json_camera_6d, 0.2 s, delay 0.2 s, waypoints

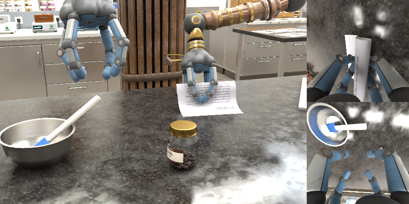R -132 -69 736, 10 99 2, 91 -8 -40, 80, tips 0 -50 179, 50 0 179, 0 49 179, -50 0 179. L 169 -10 1152, 6 98 -18, -77 16 61, 7, tips 0 13 177, 13 -1 176, 0 -13 176, -14 0 176. Camera 1291, -1 -95 -32
{"right": {"position": [-0.132, -0.069, 0.736], "rotation": [0.400, -0.058, 0.915, 0.911, -0.082, -0.404], "gripper": 0.080, "thumb": [0.000, -0.050, 0.179], "index": [0.050, 0.000, 0.179], "middle": [0.000, 0.049, 0.179], "ring": [-0.050, 0.000, 0.179]}, "left": {"position": [0.169, -0.010, 1.152], "rotation": [-0.633, -0.104, -0.767, -0.772, 0.164, 0.614], "gripper": 0.007, "thumb": [0.000, 0.013, 0.177], "index": [0.013, -0.001, 0.176], "middle": [0.000, -0.013, 0.176], "ring": [-0.014, 0.000, 0.176]}}

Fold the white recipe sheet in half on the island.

{"right": {"position": [-0.133, -0.068, 0.736], "rotation": [0.401, -0.063, 0.914, 0.911, -0.080, -0.405], "gripper": 0.080, "thumb": [0.000, -0.050, 0.179], "index": [0.050, 0.000, 0.178], "middle": [0.000, 0.050, 0.179], "ring": [-0.050, 0.000, 0.179]}, "left": {"position": [0.168, -0.003, 1.159], "rotation": [-0.633, -0.104, -0.767, -0.772, 0.165, 0.614], "gripper": 0.005, "thumb": [0.000, 0.012, 0.176], "index": [0.011, 0.000, 0.175], "middle": [0.000, -0.013, 0.176], "ring": [-0.013, 0.000, 0.176]}}
